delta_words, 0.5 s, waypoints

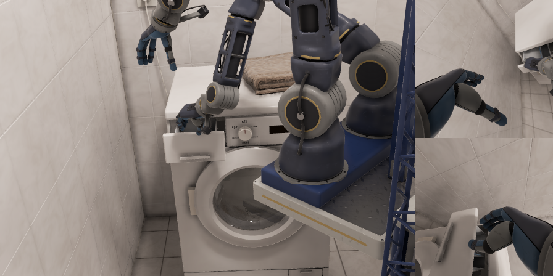R -99 655 1367, -2 90 44, -88 -22 41, 40, tips 13 13 104, 18 66 105, 3 66 105, -10 66 102. L -145 376 1177, 0 100 0, 69 0 -73, 81, tips 13 10 103, 18 -89 104, 3 -89 105, -11 -90 102. Camera 1500, -3 45 89, 100 7 0

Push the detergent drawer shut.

R right 21 down 73 near 24 tipaway 19 cw 1 close 1t500500500i500501500m500501500r500500500 L right 0 tipaway 0
